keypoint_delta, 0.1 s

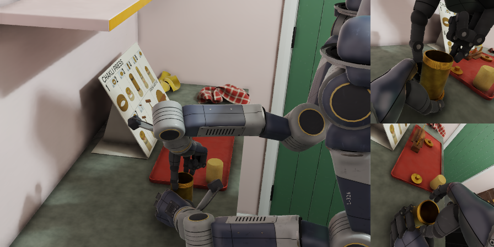R 10 598 925, 0 100 0, 43 1 90, 65, tips 15 7 125, 24 87 126, 6 87 126, -10 40 63, -22 40 58. L 14 685 928, 26 61 75, 84 23 -49, 57, tips 16 -11 124, 21 -83 126, 4 -84 125, -12 -83 121, -28 -80 109. Base. Camera 1511, 1 44 90, 100 -3 0

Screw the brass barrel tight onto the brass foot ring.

R501499500532501487468500513t500500500i500501500m500500500r500500501l500500501 L500501500488497507513504493t499486499i500505499m500502500r499502500l500500500
